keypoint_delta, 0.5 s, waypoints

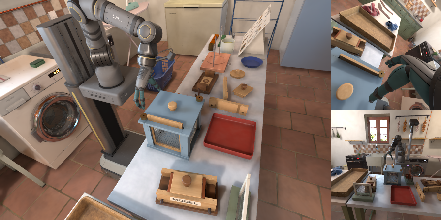R -93 392 505, 16 98 10, -63 18 -76, 81, tips 13 -10 103, 20 89 104, 5 90 105. Base. Camera 659, -7 67 74, 100 10 0

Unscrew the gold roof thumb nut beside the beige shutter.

R483483486478522464448486489t500500500 B500500500
